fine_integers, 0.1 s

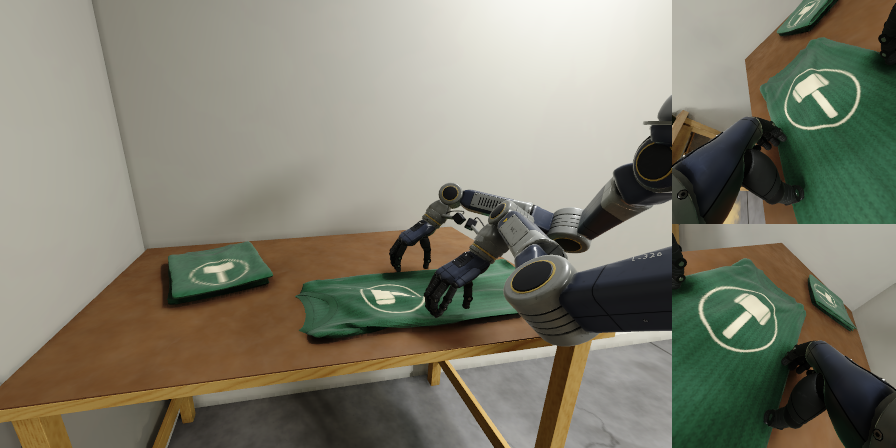R 551 -377 862, 1 1 -100, 84 55 1, 72, tips 15 3 125, 21 90 125, 4 90 125, -12 91 122, -27 89 109. L 427 -192 862, 1 1 -100, -83 -55 -1, 72, tips 15 -3 125, 21 -90 125, 4 -90 125, -13 -91 122, -27 -91 108. Base. Camera 391 517 1275, 40 -87 -30, -91 -41 -2
55111,-37731,86185,14902,27565,176,7237,1511,296,12458,2140,9031,12527,366,9035,12540,-1209,9066,12193,-2683,8934,10905,42697,-19152,86220,-27534,14828,-67,7192,1510,-327,12466,2107,-8998,12543,384,-9041,12534,-1297,-9076,12161,-2736,-9128,10848,0,0,0

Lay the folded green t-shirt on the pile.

54995,-37628,85135,14899,27557,165,7277,1513,266,12456,2136,9052,12525,368,9055,12542,-1201,9007,12192,-2754,9275,10768,42642,-19065,85200,-27514,14825,-157,7235,1511,-298,12464,2103,-8979,12541,388,-8984,12537,-1290,-9020,12159,-2748,-9247,10839,-4,-4,3
